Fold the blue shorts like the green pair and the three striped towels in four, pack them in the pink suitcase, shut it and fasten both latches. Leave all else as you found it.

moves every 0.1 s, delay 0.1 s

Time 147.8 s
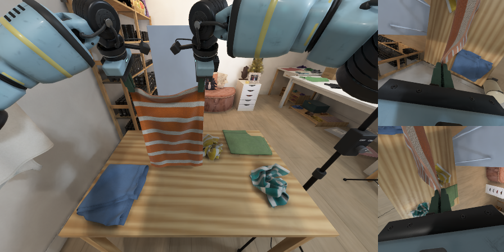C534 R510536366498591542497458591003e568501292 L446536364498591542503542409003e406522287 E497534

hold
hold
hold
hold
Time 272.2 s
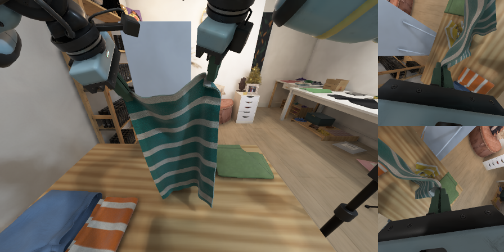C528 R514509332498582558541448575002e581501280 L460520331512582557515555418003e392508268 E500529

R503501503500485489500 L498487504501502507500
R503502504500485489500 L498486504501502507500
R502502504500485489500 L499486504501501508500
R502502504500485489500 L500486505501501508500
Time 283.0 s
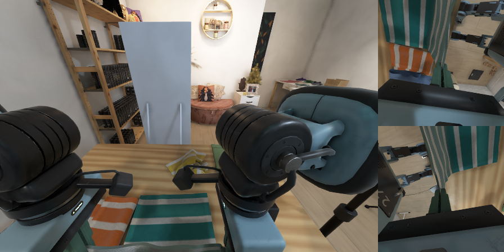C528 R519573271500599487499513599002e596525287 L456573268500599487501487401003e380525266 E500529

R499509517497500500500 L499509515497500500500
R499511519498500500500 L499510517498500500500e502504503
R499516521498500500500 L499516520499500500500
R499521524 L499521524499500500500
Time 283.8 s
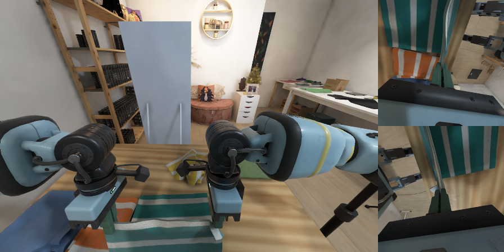C528 R517589290500598480499520598002e594538290 L454589286500598481501481402003e382535271 E500529

R499525526499500500500 L499524526499500500500
R499525526499500500500 L499525526499500500500e508509508
R499525527499500500500 L500525526499500500500
R499525527499500500500 L500524526499500500500
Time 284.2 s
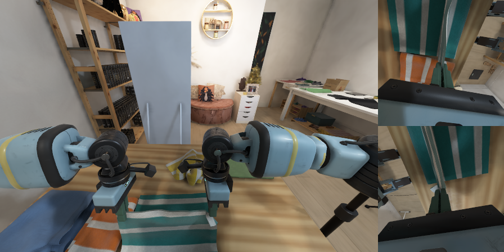C528 R517600301501598479499522598002e591544291 L454600298500598479501479402003e386540275 E500529

R499525526498500500500 L500525526498500500500
R499524526 L499525527498500500500
R499524527499500500500 L500525526
R499525527499500500500 L500525526499500500500
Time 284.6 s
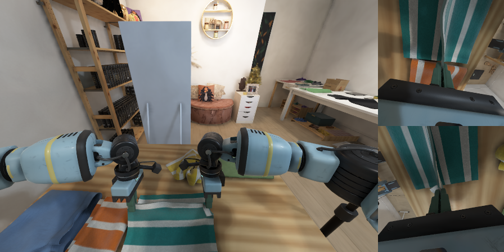C528 R516610313501597476499524597002e586551293 L453611309500597476502476403003e391546279 E500529

R499526526498500500500 L500525527498500500500
R500523525 L500522525
R500514516499500500500 L500514515499500500500
R500505505 L499505505
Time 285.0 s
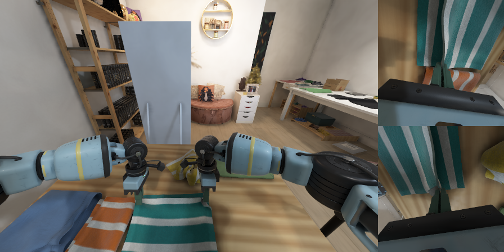C528 R516619322501597474499526597002e581555293 L453619318501597474502474403003e396550282 E500529

hold
hold
hold
hold
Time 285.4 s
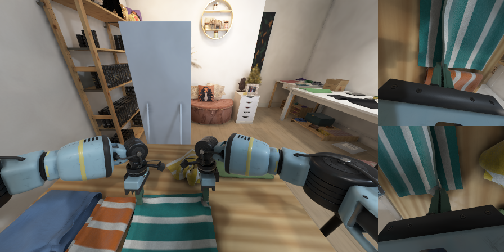C528 R516620323501597474499526597002e580556294 L453620319500597474501474403003e397551283 E500529

hold
R499500505 L500501503
R498501510 L499502507
R497503513 L498502509
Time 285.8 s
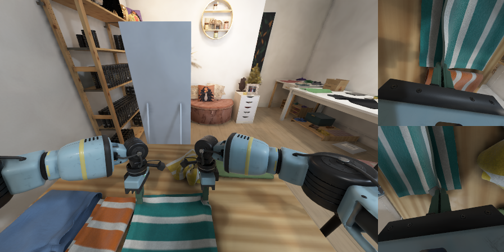C528 R515620325500596474499526596002e578556294 L453620320500597474501474403003e398552284 E500529

R498504513 L497503509
R498506510 L498506508
R499509509 L499509507
R499511508 L500511507
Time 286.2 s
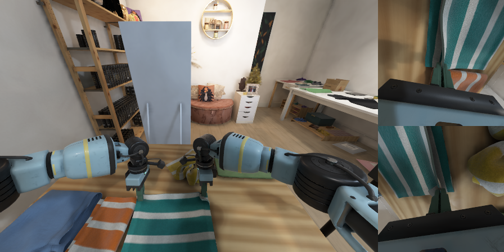C528 R515622329500596474499526596002e574557294 L452622324501597474502474403003e399552284 E500529

R500511507 L500511507
R500507504
R500502502 L500502501
hold
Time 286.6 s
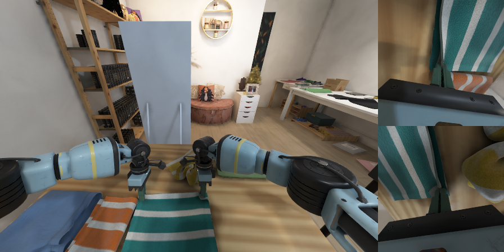C528 R515626331500597474499526596002e571559294 L452626326500597475502475403003e401555285 E500529

hold
R500500500500500500540 L500500500500500500532
R500500500500500500540
R500500500500500500540
R500500500500500500531
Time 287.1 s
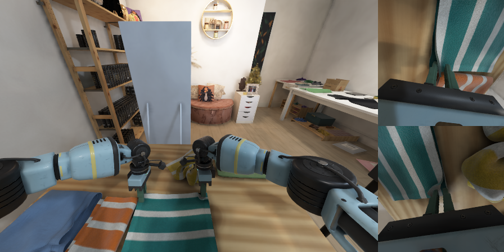C528 R514626331500597474499526597026e571559294 L452626326500597475502475403032e401555285 E500529

hold
hold
hold
R500501500501500500500 L500501500501500500500
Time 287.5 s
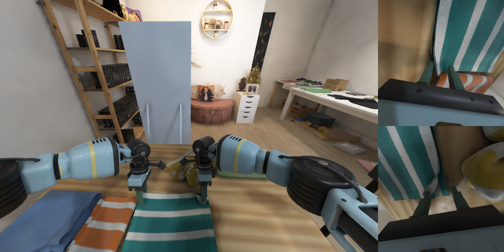C528 R514626331500597474499526597049e571559294 L452626326500597475502475403035e401555285 E500529

R500501500503500500500 L500502500503500500500e497496499
R500501504506500500500 L500502504505500500500
R500501510507500500500 L500500510507500500500
R500501514508500500500 L500500514508500500500
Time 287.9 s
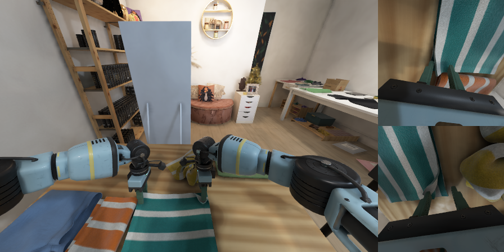C528 R514626333501598481499519598049e573559294 L452626328500598481502481402035e400553285 E500529

R499501515508500500500 L500501515508500500500
R500501514508500500500 L500501515508500500500
R500500514508500500500 L500500514508500500500
R500489507509500501500 L500489506509500499500
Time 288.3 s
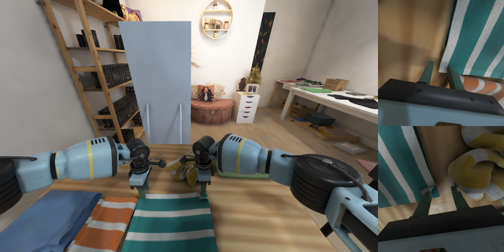C528 R514626339500600493499507600049e573558295 L452626334500600493502493400035e400553285 E500529

R500473496510500501500e520478499 L499474496511500500500
R500462489512500500500 L500462490512500500500
R500460487512500500500 L500460487512500500500
R500462488511500500500 L499461488511500500500
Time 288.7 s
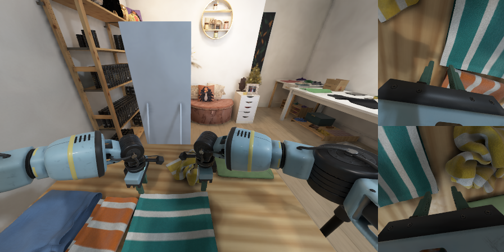C528 R514613337500600510498490600049e582548294 L452613331500600510502510401035e392545280 E500529

R500461489511500500500 L500461489511500500500
R500472492508500500500 L500473492508500500500
R500488496 L500489496
hold
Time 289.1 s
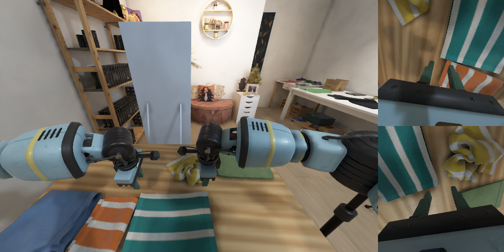C528 R514601333500598521499479598049e587541293 L452601327500598522502522402035e387540276 E500529

hold
hold
hold
R503500489499507502500 L506500502499493498515e506496504
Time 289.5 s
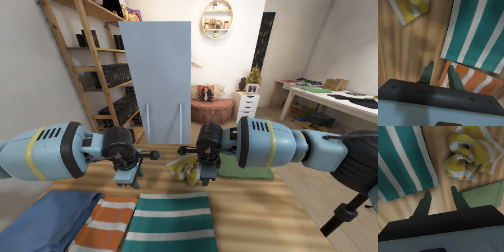C528 R514601333500598521499479598049e586541292 L452601327500598521502521402035e387540276 E500529

R506501478498515504500 L511500503499486497500
R508502474497518504500 L515499504499482497500
R508502474497518504500 L514500503499482497500
R506501474498517504500 L514500503499482496500
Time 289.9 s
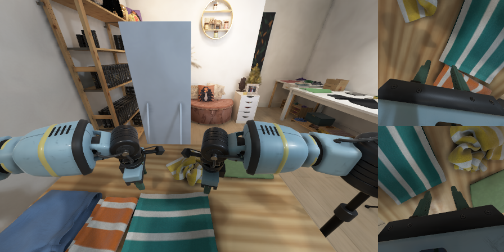C528 R517602323499598518523483596049e592542291 L457601329499598519525519405050e392539280 E500529

R506501474498517505500 L513500503499482496500
R507502473497518505500e514500494 L514500504499483497500
R508502473497518504500 L514500504498483497500
R507502474497518504500 L514500503498482496500
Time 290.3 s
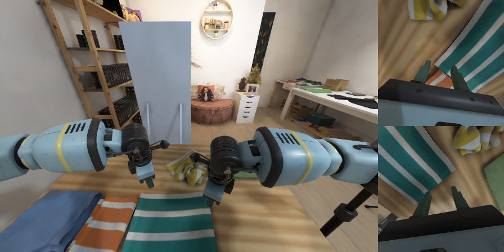C528 R520603312497599515548488587049e598542288 L463601331500599517550515415050e397540283 E500529

R506502475497518504500 L514501503499482496500
R506502475497517504500 L514500503499483497500
R507502474497517504500 L514500503499483497500
R507501474497518505500 L514500504499482497500
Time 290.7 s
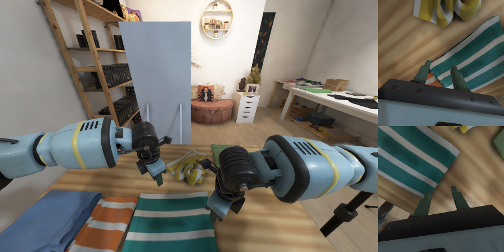C528 R523604301494599512569495572049e604544286 L469602332501599515571510431050e403541286 E500529

R506502475497518504500 L516501503499482497500
R502507481496517503500e505503497 L526507501499483499500e526501511
R498513488495515503500 L536514499498483501500e540501514
R496515491495515503500 L543518498498482502500e547506514
